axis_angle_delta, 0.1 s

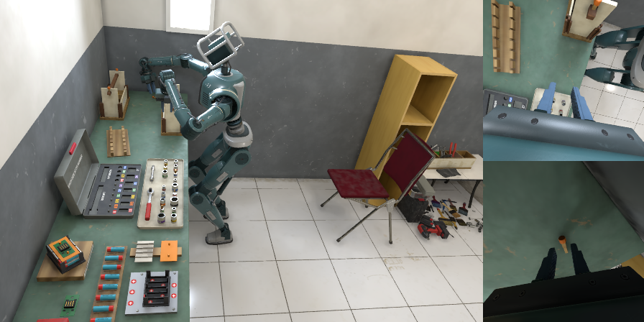R 458 -516 52, -25 21 -94, -64 -77 0, 28. L 341 205 274, 1 -26 -97, -100 -3 0, 30. Base. Camera 303 1942 1143, -18 -81 -56, -98 15 11

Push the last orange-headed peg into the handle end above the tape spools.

right position: -0.2 0.3 -1.0; rotation: 0.03 0.09 1.00 0.5
base: 0.0 0.0 0.0
